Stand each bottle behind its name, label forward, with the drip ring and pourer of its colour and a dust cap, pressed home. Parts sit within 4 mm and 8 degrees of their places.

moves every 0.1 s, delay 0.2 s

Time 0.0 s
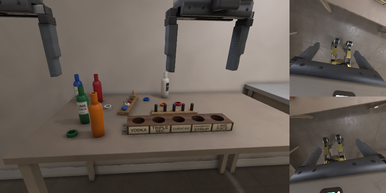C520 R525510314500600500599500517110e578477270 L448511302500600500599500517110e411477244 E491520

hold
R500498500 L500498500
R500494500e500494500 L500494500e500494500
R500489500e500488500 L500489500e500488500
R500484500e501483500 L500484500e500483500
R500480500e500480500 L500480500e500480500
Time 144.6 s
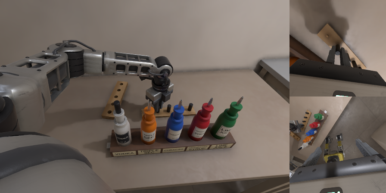C545 R580503273500600500581500442110e587468204 L514617352500600500577500564016e445548335 E536545

L484446482
L480448476
L480449471
L483450468
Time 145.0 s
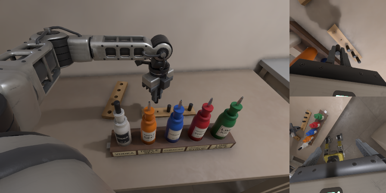C545 R580503273500600500581500442110e587468204 L508597347500600500577499564016e435539335 E536545

L487451465
L491451464e496480500
Re500500500 L495453463e504479502
L499457463
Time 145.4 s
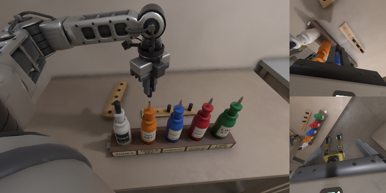C545 R580503273500600500581500442110e587467204 L502575332501600501577499564016e430531334 E536545

L502470468
L503486476e509486502
L503505486e503491500
L502517494
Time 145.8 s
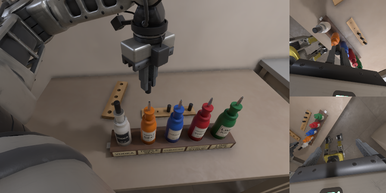C545 R580503273500600500581500442110e587468204 L501559317500600500577500564016e434524335 E536545

L501514498
hold
L500501500
hold
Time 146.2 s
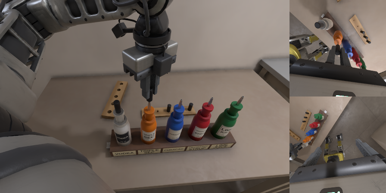C545 R580502273500600500581500442110e587467204 L502564316500600500577500564016e434524335 E536545

hold
L500501500
L500503501
L500509501
L500513500
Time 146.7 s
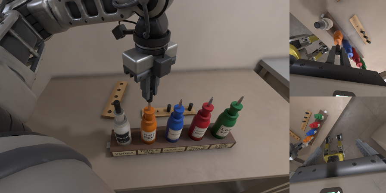C545 R580502273500600500581500442110e587467204 L502565316500600500577500564016e434525335 E536545

L500515500
L500515500
L500515500
L500516500
